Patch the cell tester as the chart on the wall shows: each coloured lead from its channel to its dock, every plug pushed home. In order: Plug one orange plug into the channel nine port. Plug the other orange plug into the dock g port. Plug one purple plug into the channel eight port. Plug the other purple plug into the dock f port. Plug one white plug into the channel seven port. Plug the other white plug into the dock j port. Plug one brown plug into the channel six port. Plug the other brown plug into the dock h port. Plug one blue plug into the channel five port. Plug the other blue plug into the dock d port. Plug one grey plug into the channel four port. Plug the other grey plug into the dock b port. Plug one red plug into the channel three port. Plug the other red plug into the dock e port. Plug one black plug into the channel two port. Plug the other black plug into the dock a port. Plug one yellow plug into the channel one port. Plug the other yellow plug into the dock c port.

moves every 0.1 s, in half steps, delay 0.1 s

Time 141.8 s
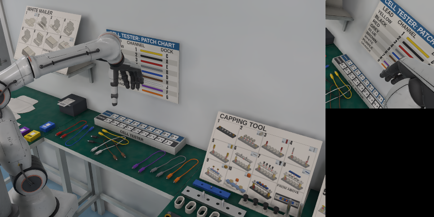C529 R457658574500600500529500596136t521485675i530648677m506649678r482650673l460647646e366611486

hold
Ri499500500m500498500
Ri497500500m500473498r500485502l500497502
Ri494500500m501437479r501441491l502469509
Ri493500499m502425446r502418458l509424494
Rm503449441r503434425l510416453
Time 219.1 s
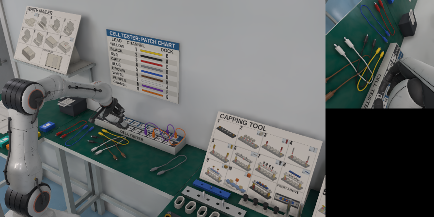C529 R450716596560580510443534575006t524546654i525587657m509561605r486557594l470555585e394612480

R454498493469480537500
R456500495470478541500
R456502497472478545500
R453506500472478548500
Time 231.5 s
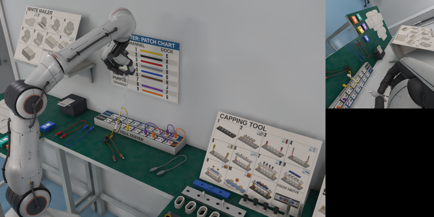C529 R463636574539588528421516559000t524552654i527579656m509564589r486561580l469559572e397612474

R530476465499512499500
R528478466499512499500
R524480471500510500500
R520484475500508500500
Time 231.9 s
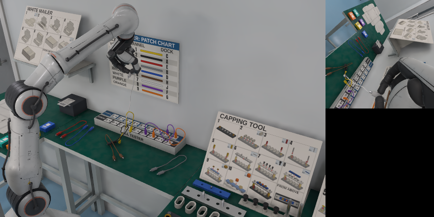C529 R470631566542587524427517566000t524552654i527579656m509564589r486561580l469559572e398612473

R515488484499506499500
R509490487499506499500
hold
hold
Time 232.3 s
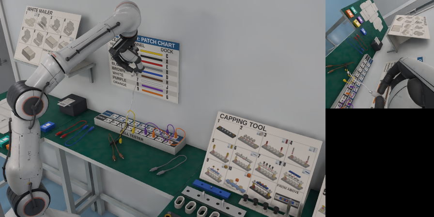C529 R474629562543588521431517570000t524552654i527579656m509564589r486561580l469559572e399612473

hold
hold
hold
hold
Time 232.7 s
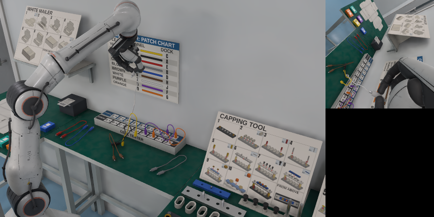C529 R474628562544587521431517570000t524552654i527579656m509564589r486561580l469559572e399612473

hold
hold
hold
hold
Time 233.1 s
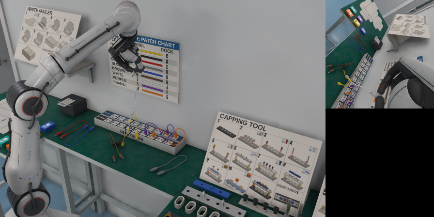C529 R474628562544587521431518570000t524552654i527579656m509564589r486561580l469559572e399612473

hold
hold
hold
hold
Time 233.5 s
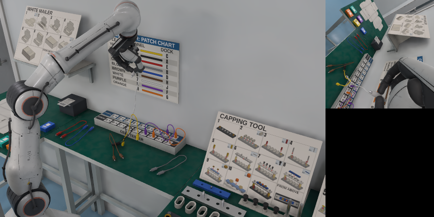C529 R474628562544587521431517570000t524552654i527579656m509564589r486561580l469559572e399612473

hold
hold
hold
hold
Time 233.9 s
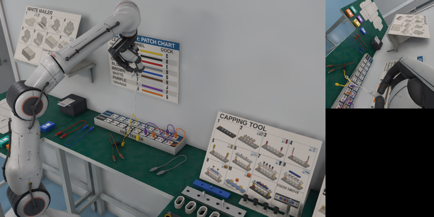C529 R474628562544587521431517570000t524552654i527579656m509564589r486561580l469559572e399612473

hold
hold
hold
R502480491
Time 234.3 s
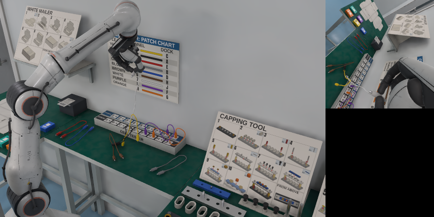C529 R474628562544587521431517570000t524552654i527579656m509564589r486561580l469559572e399612473

R504460484
R504450481
R502450483
R502464486
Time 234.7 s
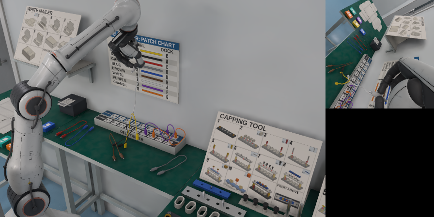C529 R475621559544587522431517570000t524552654i527579656m509564589r486561580l469559572e402613474

R501476490
hold
hold
hold
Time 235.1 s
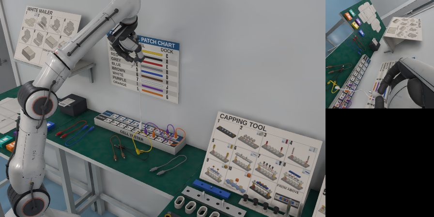C529 R475616558544587521431517570000t524552654i527579656m509564589r486561580l469559572e405614476

hold
hold
hold
hold
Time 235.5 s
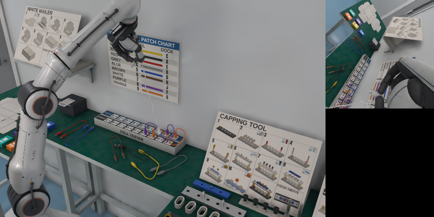C529 R475616558544587521431517570000t524552654i527579656m509564589r486561580l469559572e405614476

hold
hold
hold
hold
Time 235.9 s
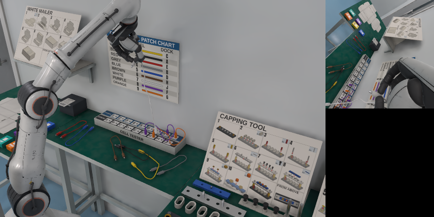C529 R475616558544587521431517570000t524552654i527579656m509564589r486561580l469559572e405614476

hold
hold
hold
hold
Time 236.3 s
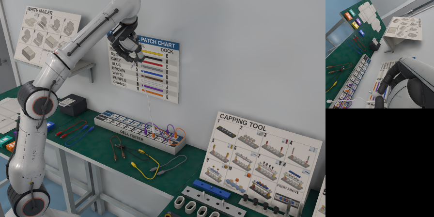C529 R475616558544587521431517570000t524552654i527579656m509564589r486561580l469559572e405614476

hold
hold
hold
hold
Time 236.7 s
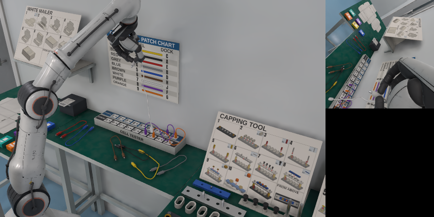C529 R475616558544587521431517570000t524552654i527579656m509564589r486561580l469559572e405614476

hold
hold
hold
hold
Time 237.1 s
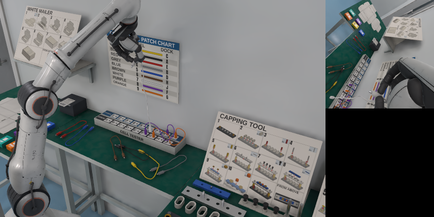C529 R475616558544587521431517570000t524552654i527579656m509564589r486561580l469559572e405614476

hold
hold
hold
hold
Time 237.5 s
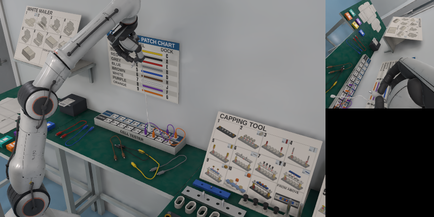C529 R475616558544587521431517570000t524552654i527579656m509564589r486561580l469559572e405614476

hold
hold
hold
hold
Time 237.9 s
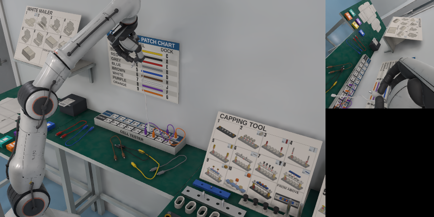C529 R475616558544587521431517570000t524552654i527579656m509564589r486561580l469559572e405614476

hold
hold
hold
hold
